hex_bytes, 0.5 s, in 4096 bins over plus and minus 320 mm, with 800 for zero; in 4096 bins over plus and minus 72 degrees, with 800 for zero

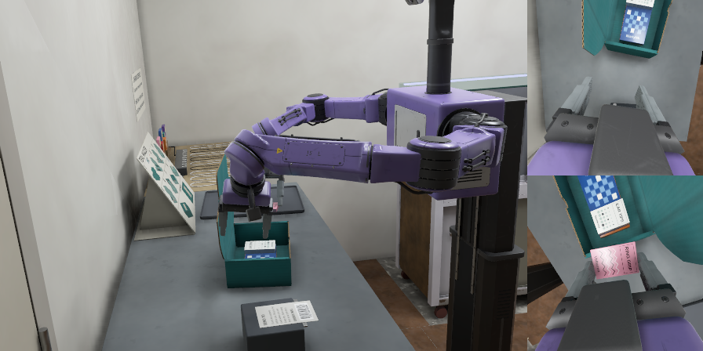R -25 499 1415, -7 91 -41, -98 1 19, 78. L -66 420 1023, -12 91 41, 99 13 1, 80. Base. Camera 624, -2 28 96, 100 6 0

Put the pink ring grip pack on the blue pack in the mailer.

ABF7D598785D80573F4707FE8017FF800800800252800800800
